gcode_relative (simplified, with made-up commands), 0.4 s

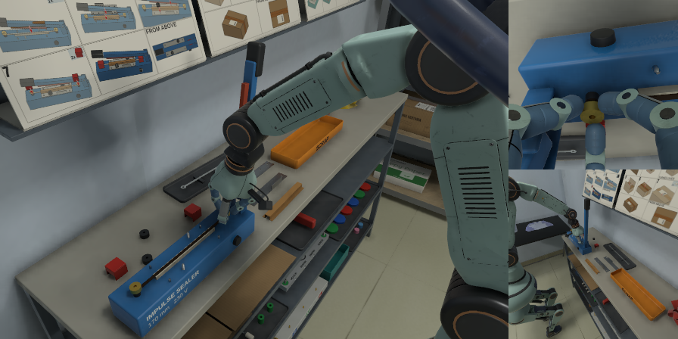R 473 -4 930, 29 -4 -96, 60 79 15, 18, tips 0 -18 146, 16 4 145, -13 10 143. Base. Camera 51 494 1489, 47 -68 -57, -82 -58 1

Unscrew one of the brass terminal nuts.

G91 G1 X-1.1 Y0.7 Z2.8 A-0.1 B0.0 C-5.5 S19.8
